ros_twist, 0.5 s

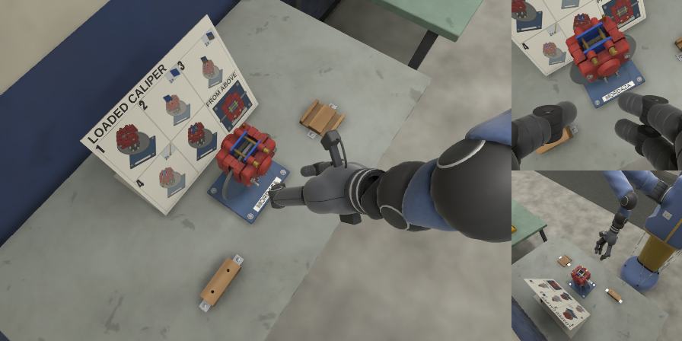R 741 -161 324, 54 1 -84, -38 -89 -25, 39, tips 0 -32 176, 15 30 178, -15 30 178. Base. Camera 636 44 926, 27 -27 -92, -73 -68 -1

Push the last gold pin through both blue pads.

finished: true
